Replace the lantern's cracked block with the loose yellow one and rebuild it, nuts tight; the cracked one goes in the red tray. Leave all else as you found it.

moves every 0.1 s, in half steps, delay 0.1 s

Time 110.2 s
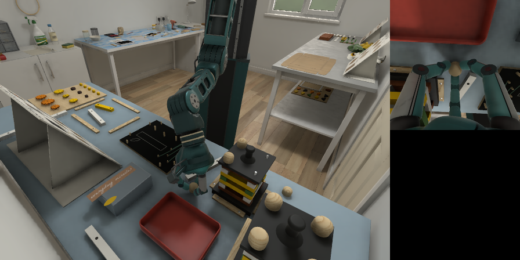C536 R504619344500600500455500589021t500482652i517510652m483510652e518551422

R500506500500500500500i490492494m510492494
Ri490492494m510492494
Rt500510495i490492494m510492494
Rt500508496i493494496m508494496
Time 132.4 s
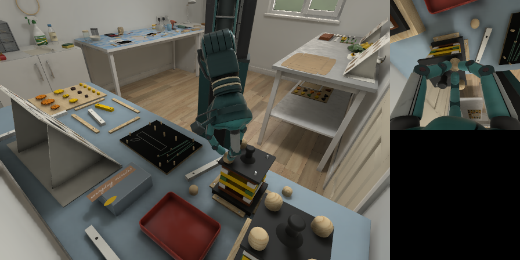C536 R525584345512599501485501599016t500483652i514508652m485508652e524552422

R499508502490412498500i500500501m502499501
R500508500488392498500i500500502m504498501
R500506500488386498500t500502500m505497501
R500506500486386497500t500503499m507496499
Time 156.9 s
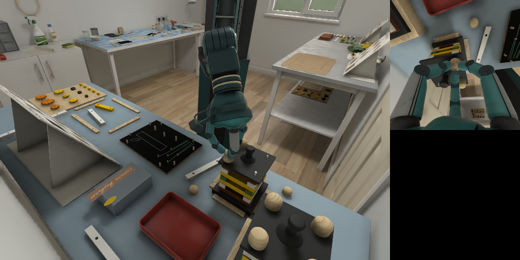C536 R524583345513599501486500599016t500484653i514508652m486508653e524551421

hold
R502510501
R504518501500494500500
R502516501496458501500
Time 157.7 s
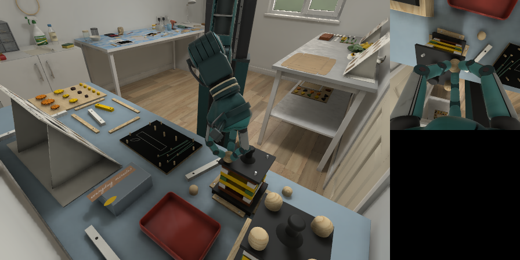C536 R525585345512599501434507575018t500483653i515508653m485509653e521550419

R500504500488404498500t500506498i498499500m505497498
R498496499494440498500t500507497i497498499m507496497
R496488499501484498500
R496488499504538499500t500500499i498499498m501500499
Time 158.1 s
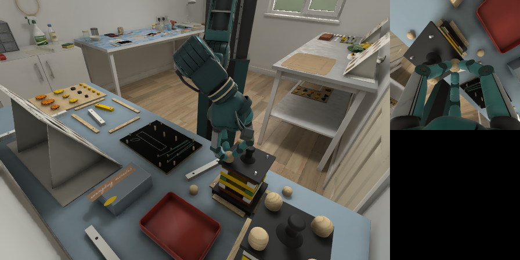C536 R525584345512599502405511530014t500485652i514508653m487508652e518546411

R497494501510578502500t500496501i500500499m498501501
R501498503512596502500i501501500m495503502
R504500501512600502500t500499501m498501502
R502500501512600502500m499500500
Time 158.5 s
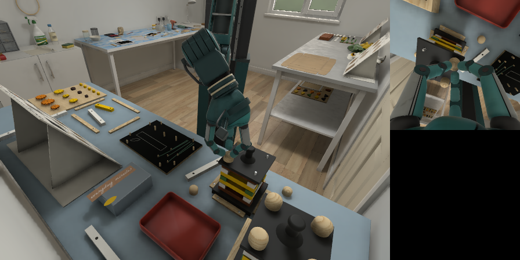C536 R524583345512599502437506577016t500484652i513508652m486508653e520549417

R501502498510594502500
R503510499506558502500m501499499
R503518499500514500500
R501514503496462501500
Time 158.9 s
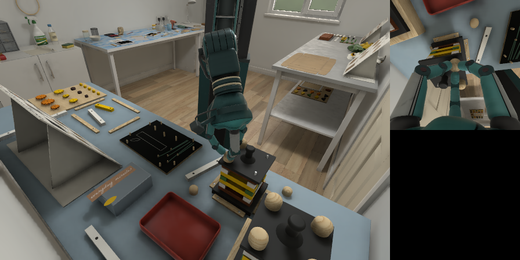C536 R525584345512599501485500599015t500484653i513508652m486508652e524551422

R499508502492420499500
R500508500490400498500m503498500
R500506500488396498500t500502499i501500501m504497500
R500506500488396498500t500502498m506497499
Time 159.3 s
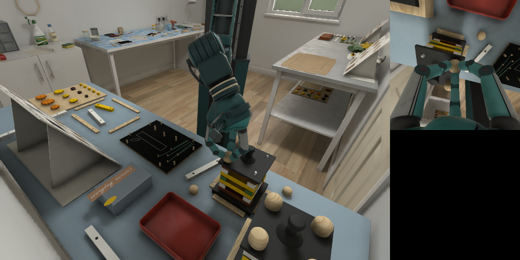C536 R525585345511599502434506575017t500483653i514508652m485509653e521550419

R500504500488404498500t500503498m507496498
R498496499492438497500t500505498m508495497
R496488499499482497500
R497490497504536499500t500500501i498499499m499501499
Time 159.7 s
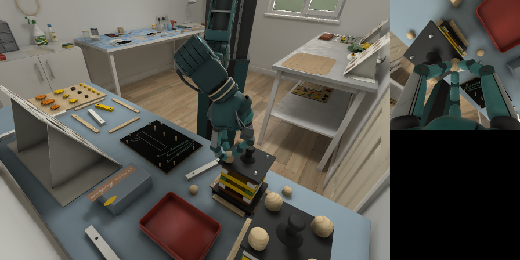C536 R525584345512599501405511530015t500485652i515509653m488507653e518546411

R498496499510578502500m496503499
R502498501512596502500m492504500
R504498501510600502500t500499500m496502501
R502500501510600502500m500500501
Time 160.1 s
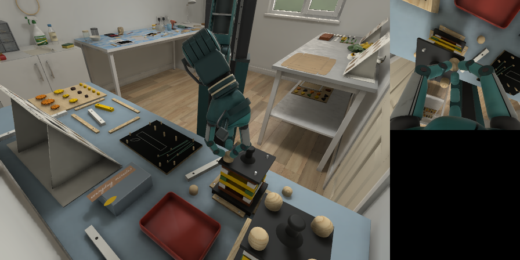C536 R524583345512599502437506577017t500484653i514508653m484509652e520549416

R502502501510594502500
R503510499506560500500
R503518499502514501500m502499500
R501514503496460501500
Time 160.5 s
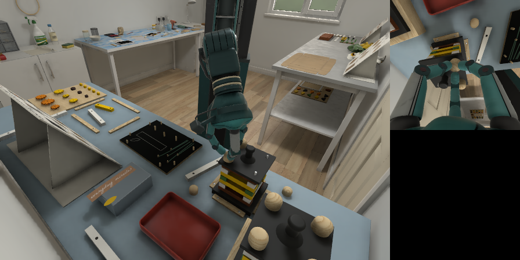C536 R525584345512599501486500599016t500484652i514508653m485509653e524551422

R499508502490420498500m502499500
R500508500488402498500t500501500m504498499
R500506500488396498500t500502499m506497498
R500506500490396498500t500503499m507496497
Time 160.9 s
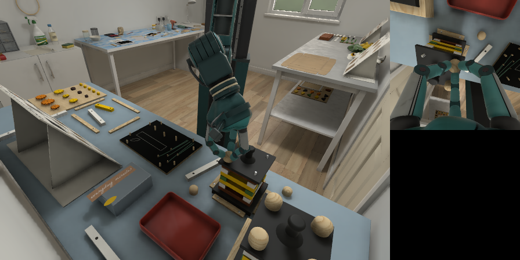C536 R525585345512599501435507575017t500483653i514508652m485509653e522550419

R498504499490404498500t500505499m508496497
R498496499492438497500t500506498
R496488499499482497500
R496488499504536499500t500501499m500500499
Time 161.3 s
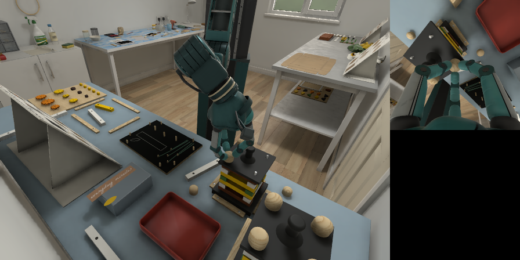C536 R525584345512599501405511530015t500484653i514508653m487507652e518546411

R498494499510578502500t500498500m497502500
R502500501513596500500m493504502
R502500501510600502500m497502502
R502500501510600502500m500500501
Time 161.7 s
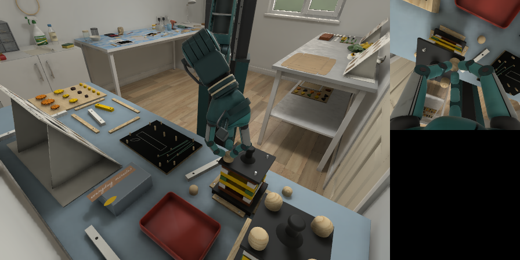C536 R524583345512599502437506577016t500484652i514508653m485509653e520549416

R502500501510594502500
R502510501506560500500m502499499
R503518499502514501500
R502514501496460501500
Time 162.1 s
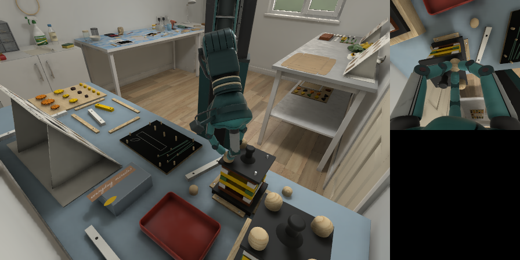C536 R525584345513599501486501599016t500484652i514508653m486508653e524551422

R499508502492420499500
R500508500490402498500t500500501m503498499
R501506498488396498500t500502501m504498499
R500506500488396498500t500503501m506497499
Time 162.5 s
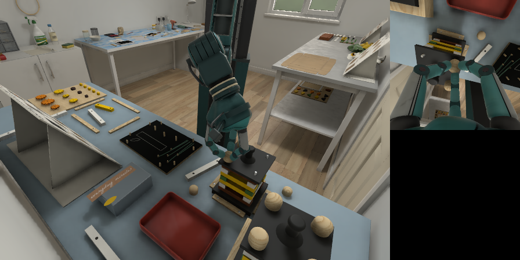C536 R525585345511599502435506576018t500483653i514508653m485509653e521550419

R500504500488404498500t500504500m507496499
R499496502492438497500t500505498m508496498
R497490501499482497500
R496490499506536500500
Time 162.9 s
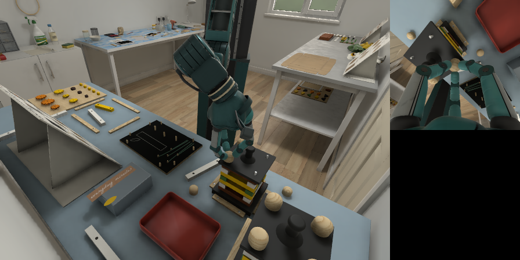C536 R525584345512599501405511530015t500484654i514508653m487507653e518546411

R498494499510578502500t500499499m497502499
R502498501511596500500t500496499m494504499
R502500501510600502500t500497500m491505500
R502500501512600502500m497502501
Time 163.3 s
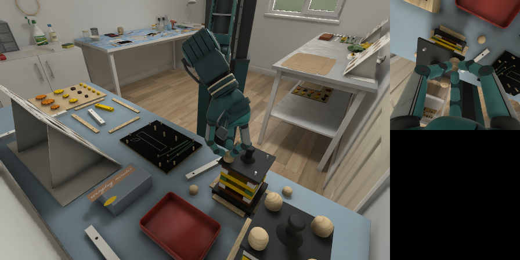C536 R524583345512599502437506577015t500484652i514508653m486508651e520549417

R503500499512592502500t500500501m501500501
R501500498506560500500
Rm503498500
hold
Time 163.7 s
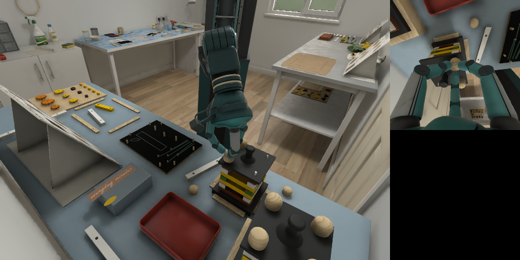C536 R524582345513599501486500599016t500484652i514508653m485509653e524551421

hold
R506506502499500515500t500495500i505503500m495503500
R510512502497500525500t500490500i509505500m491505500
R508518501498500518500
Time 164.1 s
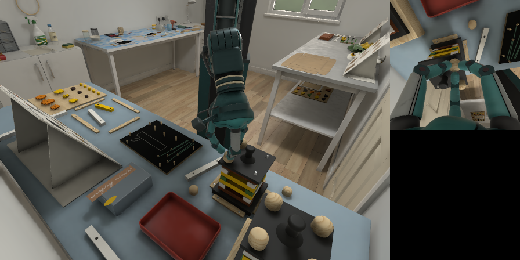C536 R525583345506600501486500599020t500481653i515509652m484509652e525552422

R502520501499500508500
R499516502
hold
R498500499
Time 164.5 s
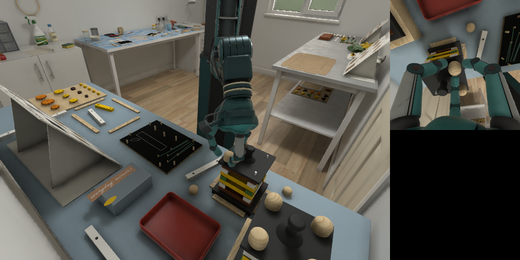C536 R525587345500600500486500599035t500474653i522513653m478513653e527552424

hold
hold
hold
Rt500505500i495497500m504497500
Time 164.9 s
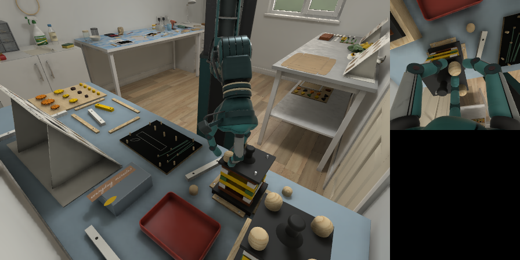C536 R525587345500600500486500599036t500474653i522513653m477513653e527552424

R500500500
Rt500505500m505497500
Rt500505500i495497500m505497500
Rt500505500i496497500m501500500
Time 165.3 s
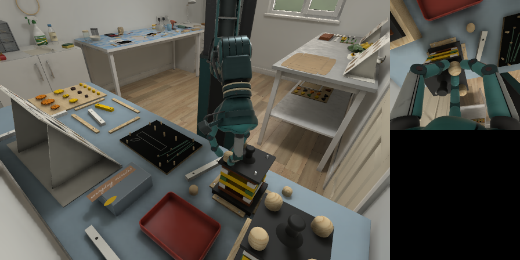C536 R525587345500600500486500599027t500479653i518511653m481511653e527552424

Rt500502499i497498498m503498498
Rt500505497i493496496m508496496
Rt500506497i492495495m511494495
R500500500500490500500t500506497
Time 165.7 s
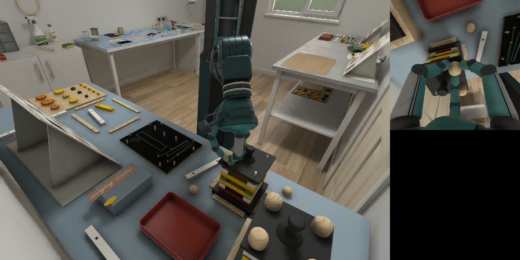C536 R525587345500600500486500599023t500480653i516509652m482511653e527552424

R500498500500476500500m509495496
R500496500500466500500
R500496500500464500500
R498496499500464500500
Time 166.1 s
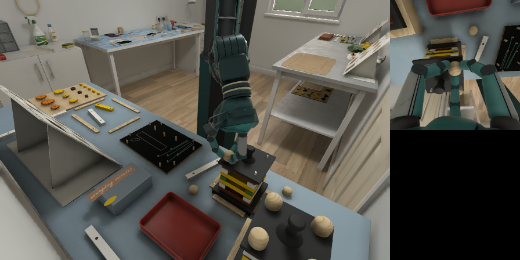C536 R525586345500600500468500595022t500481652i516509652m482510652e526552423

R500496500501462498500
R500494500501462498500
R500490500500464500500
R500490500500472500500
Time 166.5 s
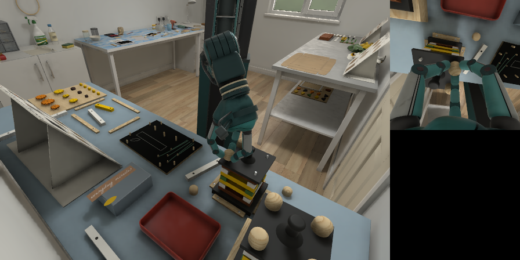C536 R525585345500600500443500582022t500481652i516509652m482510652e525551421

hold
hold
hold
R491478501500506500500
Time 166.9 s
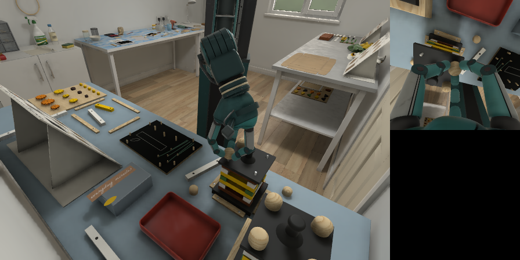C536 R525584345500600500436500577022t500481652i516509652m482510652e524550419

R477464504500514500500
R445490510500528500500
R416528514500542500500
R404550518500548500500
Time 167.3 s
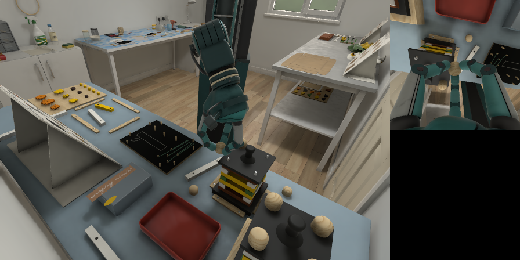C536 R519580346500600500445500583022t500481652i516509652m482510652e522550419

R404558518500548500500t500507497i492496496m510494495
R407564517500548500500i490495495m511493494
R409568516501548503500t500509496i489494494m512492493
R414572515501548503500m512492494
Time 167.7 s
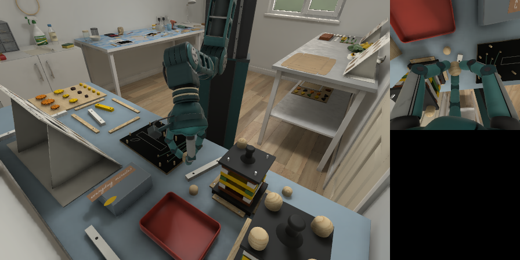C536 R499593350501600500478500598022t500481652i516509652m483510652e518552426

R421574514499546502500i489494495
R441570510499540502500i489494495
R464562506499530502500
R484552503499516502500
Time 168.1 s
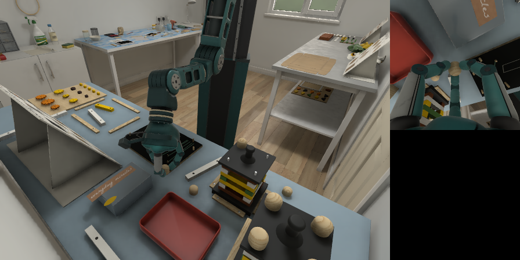C536 R481610353501600501514499599022t500481652i516509652m483510652e515552428

R496542501499506502500
R500536500t500507497i491495496m510493495
R502530501t500505498i493497497m508494497
R500518500
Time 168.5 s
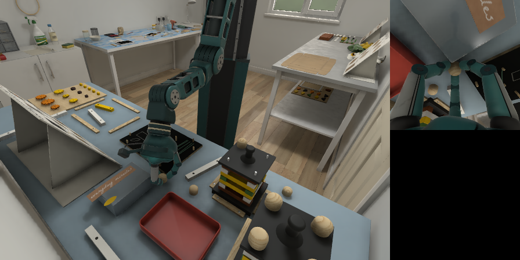C536 R480619353500600501519499598022t500481652i516509652m483510652e515552427

Rm508494496
R500500500m508494496
hold
Rt500504498i494497497m506496497
Rt500501499i498499499m502498499
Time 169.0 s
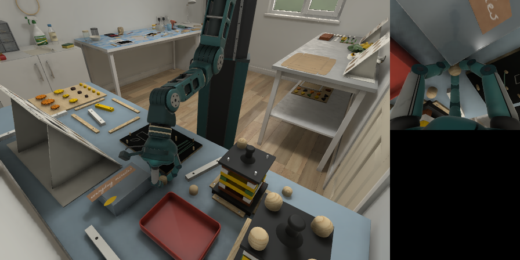C536 R480620353500600500519500598022t500481652i516509652m482510653e515552427

Rt500499500i501500500m499500500
Rt500499500i501501500m499501500
Rt500498500i502501500m498501500
Rt500498500i502501500m498501500
